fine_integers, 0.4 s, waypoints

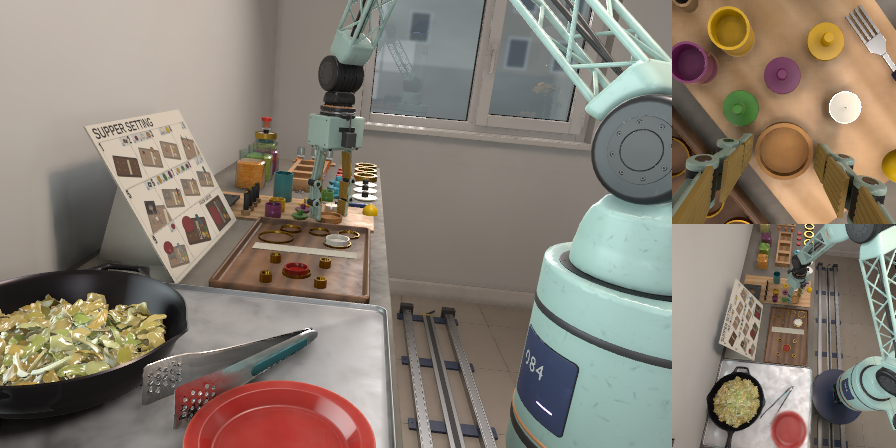R 349 -683 40, 0 0 -100, -86 -50 0, 78. Base. Camera 596 599 385, -20 -94 -28, -98 18 9
34921,-68293,4043,-27215,15637,31,7841,0,0,0

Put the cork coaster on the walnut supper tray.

34921,-68291,4446,-27163,15758,58,6497,-5,-17,1
